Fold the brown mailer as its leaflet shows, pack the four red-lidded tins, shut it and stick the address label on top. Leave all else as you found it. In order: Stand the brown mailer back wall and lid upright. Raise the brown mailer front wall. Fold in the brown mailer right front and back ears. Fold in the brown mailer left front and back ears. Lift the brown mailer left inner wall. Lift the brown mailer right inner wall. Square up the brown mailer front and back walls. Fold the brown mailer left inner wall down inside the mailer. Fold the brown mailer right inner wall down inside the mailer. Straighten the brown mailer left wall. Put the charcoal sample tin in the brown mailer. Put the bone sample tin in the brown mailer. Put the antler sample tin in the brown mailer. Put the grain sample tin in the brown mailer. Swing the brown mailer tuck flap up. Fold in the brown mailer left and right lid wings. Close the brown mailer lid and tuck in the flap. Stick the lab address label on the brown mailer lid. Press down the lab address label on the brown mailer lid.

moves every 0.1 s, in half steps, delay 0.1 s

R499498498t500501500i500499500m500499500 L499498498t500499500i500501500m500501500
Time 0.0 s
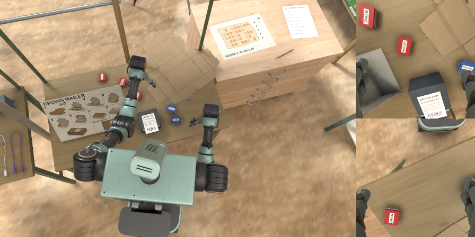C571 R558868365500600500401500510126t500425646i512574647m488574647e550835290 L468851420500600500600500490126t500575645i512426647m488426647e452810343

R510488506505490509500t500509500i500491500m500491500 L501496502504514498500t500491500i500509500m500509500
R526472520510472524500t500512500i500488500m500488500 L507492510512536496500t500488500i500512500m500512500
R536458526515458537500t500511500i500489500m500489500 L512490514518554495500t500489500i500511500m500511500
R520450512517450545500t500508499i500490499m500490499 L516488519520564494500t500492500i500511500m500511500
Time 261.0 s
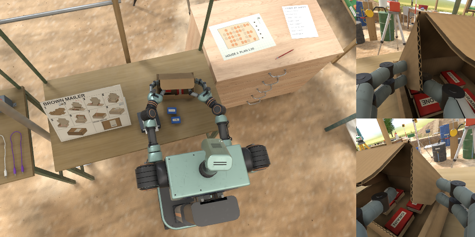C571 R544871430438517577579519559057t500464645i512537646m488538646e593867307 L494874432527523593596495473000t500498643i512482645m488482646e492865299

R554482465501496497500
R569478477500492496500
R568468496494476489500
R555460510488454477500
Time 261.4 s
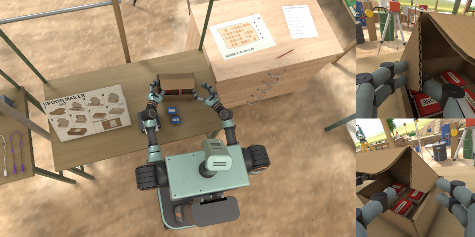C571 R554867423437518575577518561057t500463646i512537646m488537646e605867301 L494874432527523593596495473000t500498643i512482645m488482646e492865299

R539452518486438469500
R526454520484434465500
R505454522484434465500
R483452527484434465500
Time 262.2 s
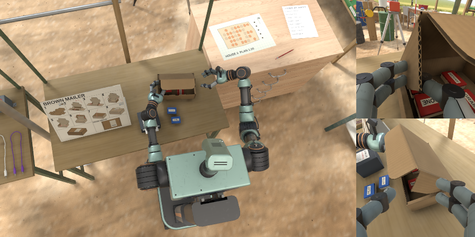C571 R557851430419559503514515598056t500463646i512537646m488537646e612847355 L495874432527523593596495473000t500498643i512482645m488482646e492865299

R409484507493470483500
R405496500498486492500
R421510496
R443520498 Lt500480486i500515494m500521491
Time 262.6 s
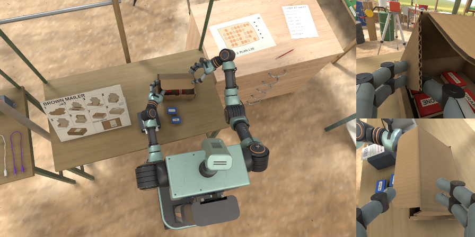C571 R539848432429568480492520598056t500463646i512537646m488537646e592832369 L495874432527523593596494473000t500498643i512482645m488482646e492865299

R465526498500502500500
R483526498
R491524496
R492526497
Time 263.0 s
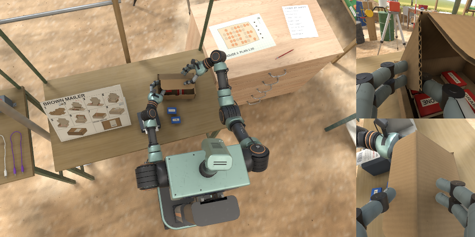C571 R530852432429568480492520598056t500463646i512537646m488537646e587832368 L495874432527523593596494473000t500498643i512483645m488482646e492865299

R495520498
hold
hold
R501500497 Lt500481487i500514495m500520492
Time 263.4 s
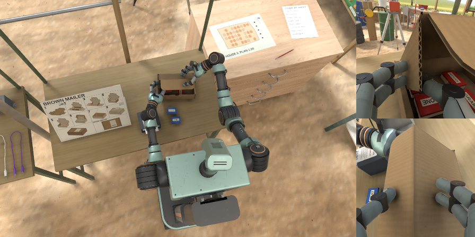C571 R529856432429568480492520598057t500463646i512537646m488537646e586832367 L495874432527523593596494473000t500498643i512483645m488482646e492865299

R503500496 Lt500490495i500507498m500510497
R503500494500502500500 Lt500501500i500500501m500500501
R505498493 L499498498t500502500i500498500m500498500
R506498495500504500500m500498500 L497498499t500502500i500497500m500497500
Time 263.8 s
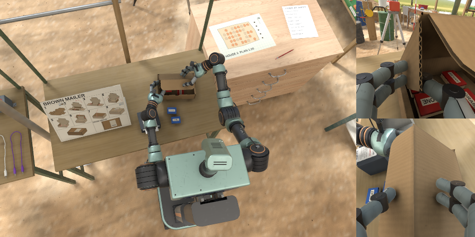C571 R529856432429568481493520598057t500463646i512537646m488538646e586833366 L495874432527523593596494473001t500500644i512482646m488481647e492865299

R504500495 L496496497t500503499i500496499m500496499
L495494494t500515500i500491500m500491500
R502498495m500496500 L495490478t500523500i500487500m500488500
L495488464t500524501i500491501m500492501
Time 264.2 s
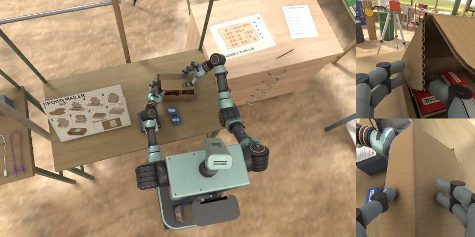C571 R530856432429568482494519598057t500463646i512537646m488538646e587835365 L494874430528523593596494473023t500513644i512473646m488473646e491865297

Rm500496501 L497486454t500514502i500497501m500498501
L497484450i500503500m500503500
Rm500496500 L496482445t500501501i500505500m500505500
L489482445
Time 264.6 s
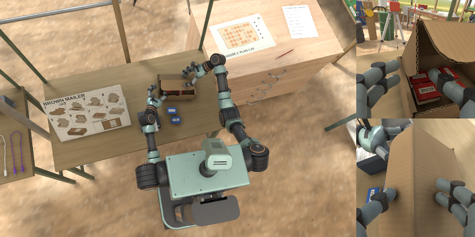C571 R530856431429568482494520598057t500463646i512537646m488537647e587835365 L493871421528523593596494473039t500527646i512472646m488472647e492867288

L470480455
L448478466
L439468473
L442458476
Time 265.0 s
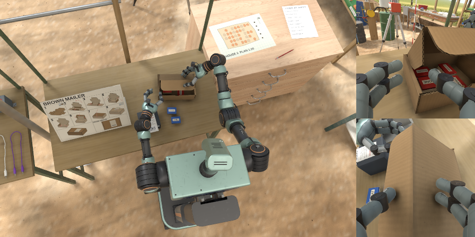C571 R530856431429568482494520598057t500463646i512537646m488536647e587835365 L486867414528523593596494473036t500527646i512474646m488474647e485867282

L451442476
L464436478
L479454486
hold
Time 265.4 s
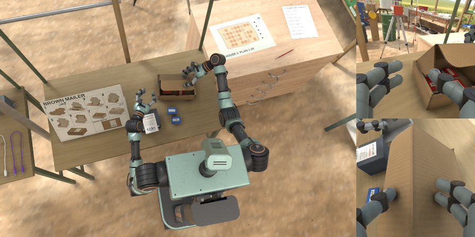C571 R530856431429568482494520598056t500463646i512537646m488535647e587835365 L476856410528523593596494473036t500527646i512474646m488474647e468866279

Rm500498499
hold
R501500497
R500504491504502500500m500499500
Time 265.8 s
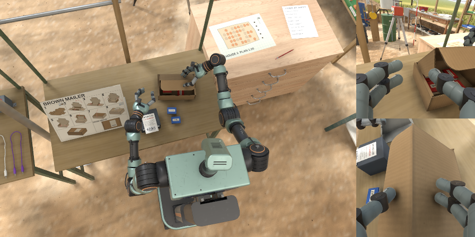C571 R530856431429568482494520598056t500463646i512537646m488535646e587835365 L476855410528523593596494473036t500527646i512474646m488474647e466865279

R502506486512502501500
R503510480516502501500t500501500
R504512482518502500500
R502514483519502501500
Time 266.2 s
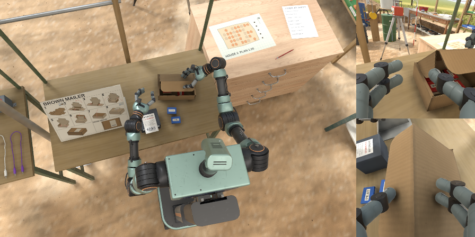C571 R530858429428569489495511599056t500463646i512537646m488536647e587839362 L476856409528523593596494473036t500527646i512474646m488474647e466865279

R502514486519500501500
R502514486519500501500
R502514486518500500500
R502510490512500501500
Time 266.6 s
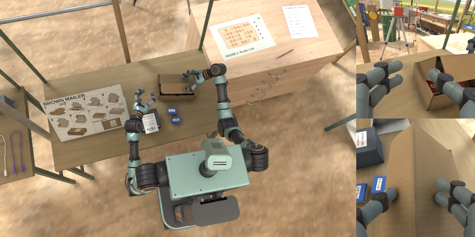C571 R531861427428569498496498600056t500463646i512537646m488536646e587846355 L476856409528523593596494473036t500527646i512474646m488474647e466865279

hold
hold
R501504497506500499500i500496500m500499500
R502510495513500500500i500495500
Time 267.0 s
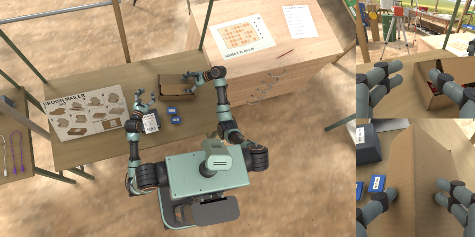C571 R531862426428569501496494600056t500463646i512536646m488536646e587848352 L476856409528523593596494473036t500527646i512474646m488474647e466865279

R501512493521502501500i500495500m500501500
R501512493526500502500i500495500
R502514495530500502500i500495500
R501514497532500501500t500506499i500497499m500495499
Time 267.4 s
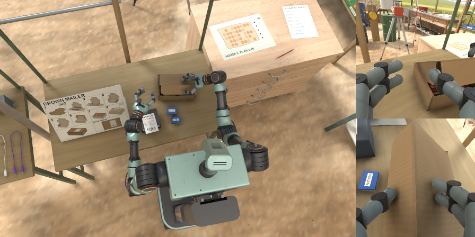C571 R531864426428568511496479598053t500463646i512531646m488536646e587852347 L476855409528523593596494473036t500527646i512474646m488474647e466865279

R501514497532500501500
R501514497532500501500t500506500i500498500m500494500
R502510499523500501500t500504500i500498500m500494500
Rt500504500i500497500m500494500
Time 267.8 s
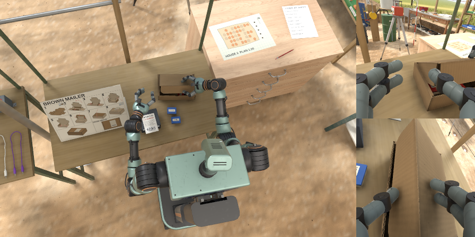C571 R531867426427563527496457590045t500468645i512527646m488533646e586858337 L476855409528523593596494473036t500527646i512474646m488474647e466865279

Rt500504500i500497500m500494500
Rt500505500i500497500
Rt500505499m500494499
Rt500505499i500498500m500493499
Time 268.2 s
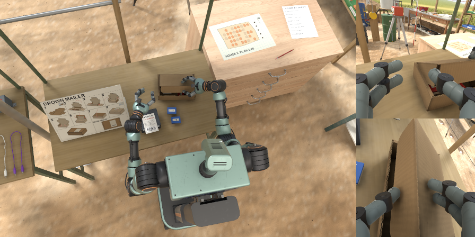C571 R531867426427562527496456590041t500470646i512525646m488532646e586858336 L476856409528523593596494473036t500527646i512474646m488474647e466865279

Rt500505499i500498500
R502502499
R501508497503502501500
R501512497512502501500
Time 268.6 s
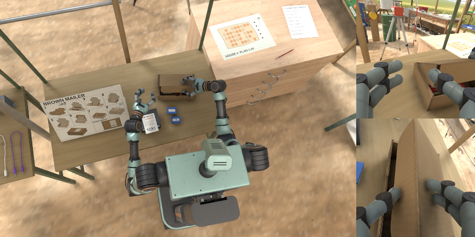C571 R531867426427562528496456590040t500470645i512523646m488531646e586858336 L476855409528523593596494473036t500527646i512474646m488474647e466865279

R501512497518500500500
R502510499516500501500
hold
Rt500505499i500498500m500494499
